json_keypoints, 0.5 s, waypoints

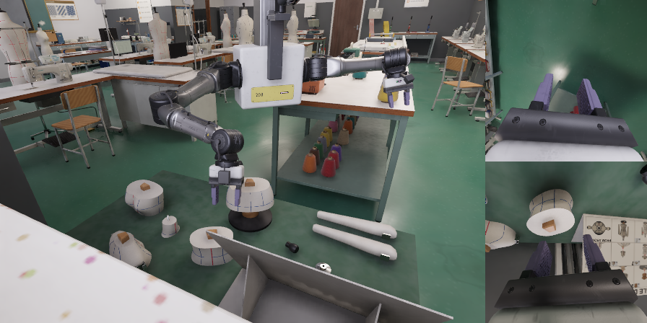R 656 -324 174, 35 -13 -93, 35 94 0, 55. L 403 422 334, 25 13 -96, -44 -86 -24, 43. Base. Camera 1317 -409 647, -87 18 -46, 22 98 -3
{"right": {"points": [613.8, -308.9, 285.5, 642.3, -359.5, 174.0, 668.7, -289.4, 174.1]}, "left": {"points": [372.8, 405.9, 448.8, 389.1, 394.4, 326.4, 417.1, 448.9, 341.2]}, "base": [0.0, 0.0, 0.000]}

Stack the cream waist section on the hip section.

{"right": {"points": [626.0, -357.0, 244.7, 653.3, -410.7, 134.4, 683.3, -342.1, 133.8]}, "left": {"points": [373.0, 405.7, 448.9, 389.1, 394.3, 326.4, 417.2, 448.7, 341.2]}}
